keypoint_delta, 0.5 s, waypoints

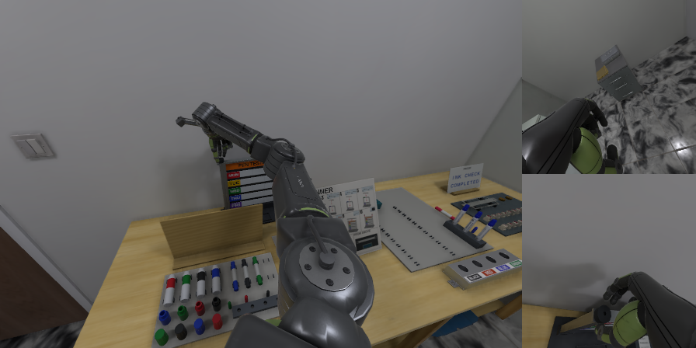R -171 345 703, 1 100 1, 14 -1 99, 40, tips 15 19 124, 24 74 126, 6 74 126, -10 40 66, -21 39 60. L -683 327 -409, 3 100 1, 90 -4 43, 19, tips 17 -23 106, 17 -71 108, 6 -44 74, -10 -40 66, -21 -39 60. Base. Head -66 31. Camera 678, 0 52 85, 100 0 0

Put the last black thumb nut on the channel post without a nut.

R500507500501500504499501495t500501500i500499500m500499500r500500500l500500500 L500500500504500502496500498t500500500i500500500m500500499r500499499l500500500 B500500500 E501500
